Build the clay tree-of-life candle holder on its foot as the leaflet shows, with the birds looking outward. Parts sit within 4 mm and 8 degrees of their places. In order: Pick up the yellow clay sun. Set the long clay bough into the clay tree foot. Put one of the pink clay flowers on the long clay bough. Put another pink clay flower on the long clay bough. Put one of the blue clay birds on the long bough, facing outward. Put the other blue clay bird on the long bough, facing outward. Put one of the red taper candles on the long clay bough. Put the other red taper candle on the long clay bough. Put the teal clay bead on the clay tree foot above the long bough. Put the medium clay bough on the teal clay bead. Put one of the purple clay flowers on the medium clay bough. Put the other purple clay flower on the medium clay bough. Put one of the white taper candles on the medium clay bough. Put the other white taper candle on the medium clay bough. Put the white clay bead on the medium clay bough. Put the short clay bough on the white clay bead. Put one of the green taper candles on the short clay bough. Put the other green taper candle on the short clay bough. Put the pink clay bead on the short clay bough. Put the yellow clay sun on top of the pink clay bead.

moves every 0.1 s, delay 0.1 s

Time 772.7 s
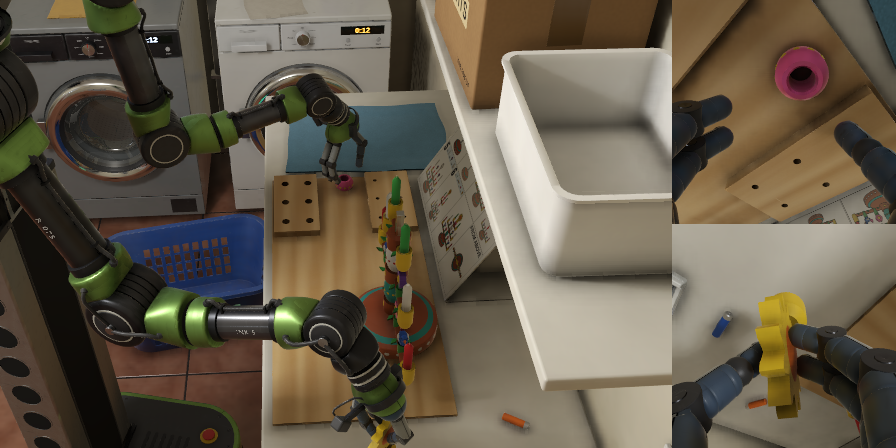C541 R519768429512599511429500571011t500484646i512511646m488514645e419730461 L506794631510599490569501572068t500543646i512458647m488458647e410738586

Rm500482492 L496506510
hold
hold
hold
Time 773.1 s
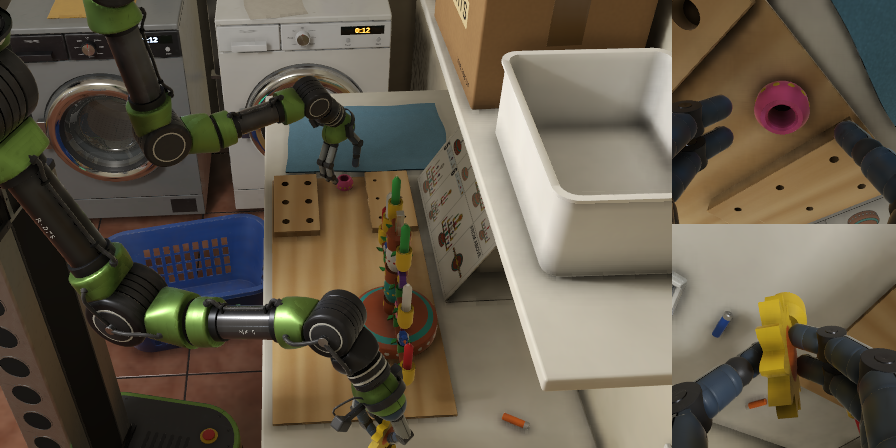C541 R519768429512599511429500571011t500484646i512511646m488514645e419730461 L505796634510599490568500573068t500543646i512458647m488458647e410738587

L500506499t500496500i500504500m500504500
L501512498t500495500i500505500m500505500
L501517498i500505500m500505500
L501517498t500495500i500505500m500505500
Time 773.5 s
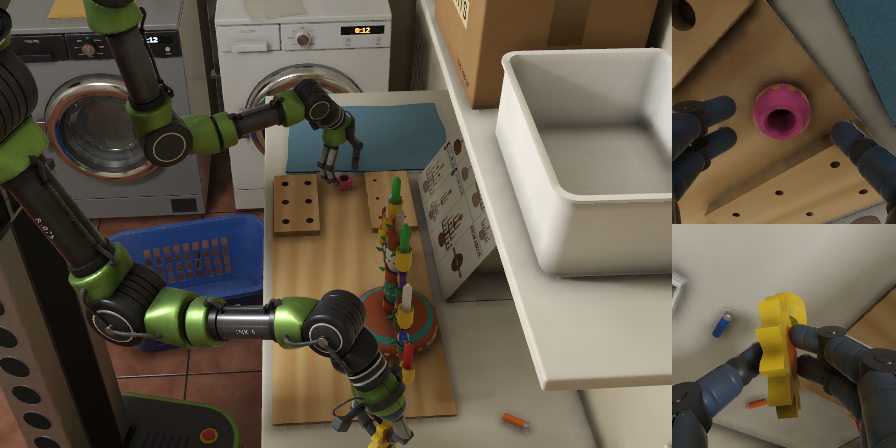C541 R519768429512599511429500571011t500484646i512511646m488514645e419730461 L505799634510599490568500574060t500539646i512462647m488462647e410738587

L501515498t500497500i500502500m500502500
L500510499t500494499i500505499m500505499
L500506499t500498500i500502500m500502500
Lt500494499i500505500m500505500
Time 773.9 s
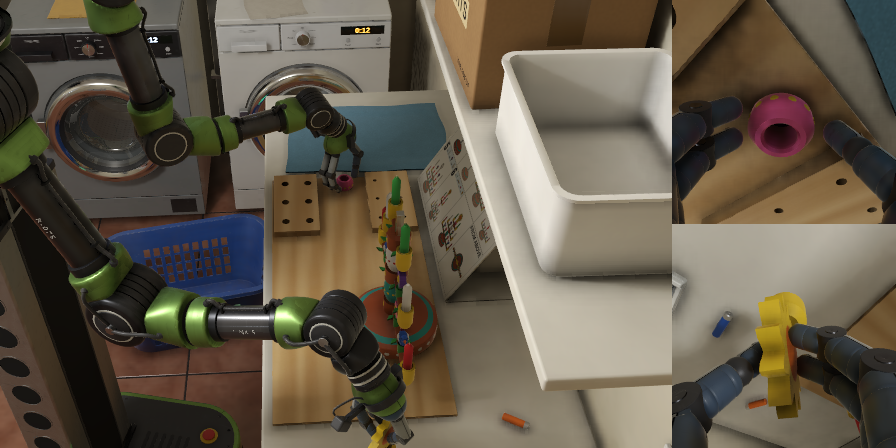C541 R519768429512599511429500571011t500484646i512511646m488514645e419730461 L505804633510599490568500573050t500534645i512466646m488466646e411738587

Lt500501500i500500501m500500501
Li500499500m500499500
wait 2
Lt500495500i500505500m500505500
Lt500495500m500505500
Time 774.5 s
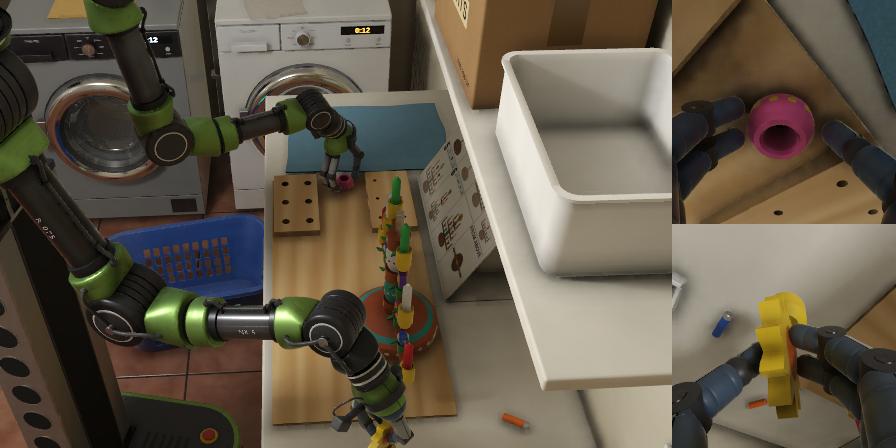C541 R519768429512599511429500571011t500484646i512511646m488514645e419730461 L506804633510599490568500574050t500534645i512467647m488467647e411738587

Lt500495500i500505500m500505500
Lt500495500i500505500m500505500
Lt500495500i500505500m500505500
Lt500495500i500505500m500505500
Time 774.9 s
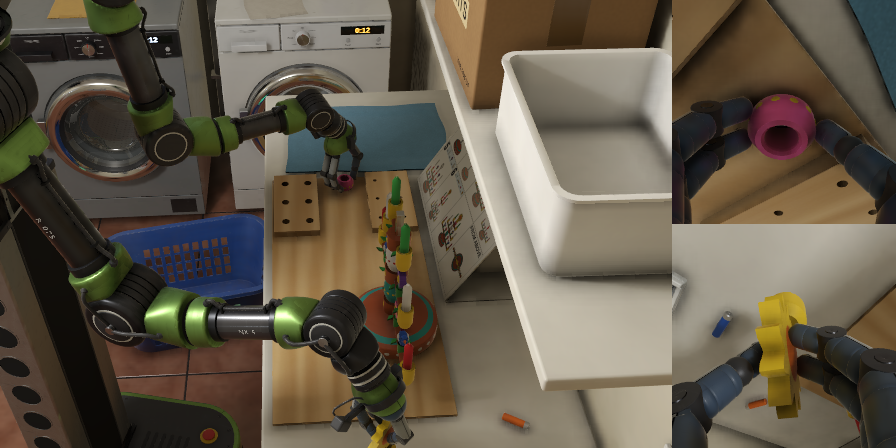C541 R519768429512599511429500571011t500484646i512511646m488514645e419730461 L506804633510599490568500574037t500527646i512472647m488474647e411738587

Lt500501500i500500499m500501500
Lt500494499i500505499m500504499
Lt500488496i500510497m500509497
Lt500482494i500514496m500512496
L499495500
L498486500501501500500i500514496m500512497
